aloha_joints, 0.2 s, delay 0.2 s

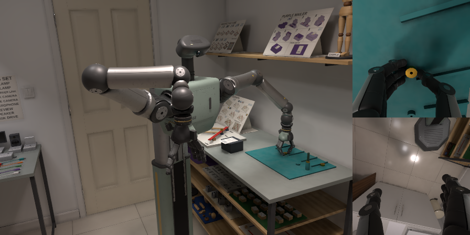R joints 163 60 -142 130 -84 33 55, 378 -346 374, 0 -1 -100, 0 100 -1, 126, tips 0 -75 145, 23 74 147, 0 74 147, -23 74 147. L joints 40 101 -91 81 -40 15 -53, 204 727 27, 0 0 -100, 64 77 0, 23, tips 0 22 145, 23 -18 146, 0 -20 147, -23 -19 146. Torso joints 793. Base. Camera 1058 -966 800, -73 63 -27, 67 74 -5
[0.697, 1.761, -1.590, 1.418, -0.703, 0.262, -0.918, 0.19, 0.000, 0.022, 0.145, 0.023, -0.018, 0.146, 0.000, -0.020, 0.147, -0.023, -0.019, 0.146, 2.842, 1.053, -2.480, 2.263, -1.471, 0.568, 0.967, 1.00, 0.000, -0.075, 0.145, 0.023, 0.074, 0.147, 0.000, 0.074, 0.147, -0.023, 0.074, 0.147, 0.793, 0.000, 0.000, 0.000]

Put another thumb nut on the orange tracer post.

[0.697, 1.760, -1.590, 1.418, -0.703, 0.263, -0.918, 0.04, 0.000, 0.009, 0.141, 0.023, -0.013, 0.145, 0.000, -0.013, 0.144, -0.023, -0.013, 0.145, 2.842, 1.053, -2.480, 2.263, -1.470, 0.568, 0.967, 1.00, 0.000, -0.075, 0.145, 0.023, 0.074, 0.147, 0.000, 0.074, 0.147, -0.023, 0.074, 0.147, 0.793, 0.000, 0.000, 0.000]
